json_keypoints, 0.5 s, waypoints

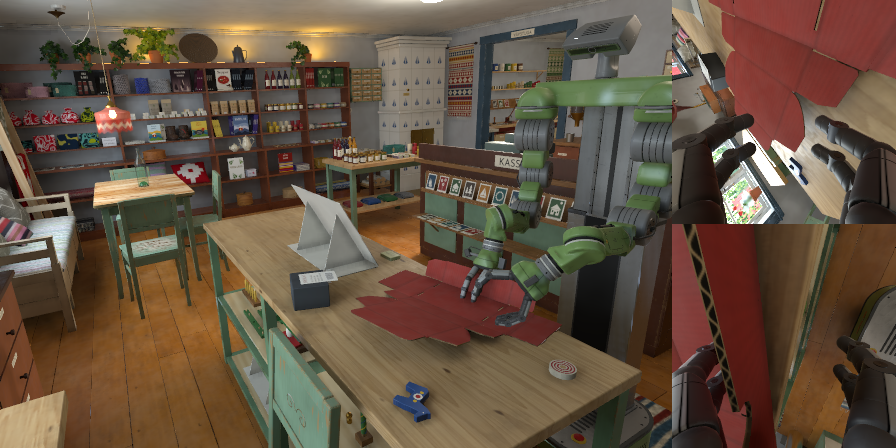R 489 -40 -10, 33 7 -94, -92 -19 -34, 121, tips 19 -70 146, 18 67 147, -18 68 147, -18 -70 146. L 679 161 103, 58 -50 -64, -24 65 -72, 66, tips 18 41 143, 18 -41 143, -18 -40 143, -18 41 143. Base. Camera 1427 819 607, -44 -85 -29, -88 47 -5
{"right": {"points": [449.1, -49.1, 102.6, 553.7, -27.1, 13.4, 423.3, -53.9, -34.2], "thumb": [18.6, -70.1, 145.9], "index": [18.4, 67.3, 146.6], "middle": [-18.4, 67.6, 146.6], "ring": [-18.4, -70.2, 145.8]}, "left": {"points": [609.6, 221.5, 179.8, 668.7, 189.2, 71.7, 689.4, 133.6, 133.4], "thumb": [18.4, 41.1, 143.0], "index": [18.4, -40.6, 142.6], "middle": [-18.4, -40.3, 143.0], "ring": [-18.4, 40.8, 142.7]}, "base": [0.0, 0.0, 0.000]}

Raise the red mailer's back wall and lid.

{"right": {"points": [451.4, -49.0, 93.9, 552.1, -27.9, 1.5, 424.4, -54.5, -41.6], "thumb": [18.6, -65.1, 147.7], "index": [18.4, 67.6, 146.5], "middle": [-18.4, 67.7, 146.6], "ring": [-18.4, -65.1, 147.5]}, "left": {"points": [628.5, 241.9, 129.8, 699.6, 202.5, 31.7, 718.5, 156.4, 101.3], "thumb": [18.4, 40.5, 142.3], "index": [18.4, -40.6, 143.0], "middle": [-18.4, -40.6, 143.0], "ring": [-18.4, 41.3, 143.1]}, "base": [-0.1, 0.3, 0.000]}
